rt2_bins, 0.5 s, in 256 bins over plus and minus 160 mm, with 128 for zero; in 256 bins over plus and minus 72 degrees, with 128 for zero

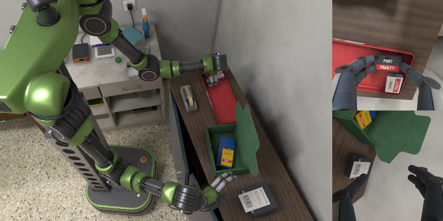R 632 -293 1207, 75 56 -35, 6 47 88, 89, tips 0 -54 146, 12 53 146, -12 53 146. L 567 364 1003, 0 0 -100, -40 92 0, 52, tips 0 35 145, 12 -34 146, -12 -34 146. Base. Camera 452 -615 2307, -7 50 -86, 100 9 -3

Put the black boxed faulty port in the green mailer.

0 128 128 128 128 128 128 74 128 128 128 128 128 128 128 128 128 138 72 163 123 129 92 179 128 128 128 128 128 128 128 128 128 128 128 128
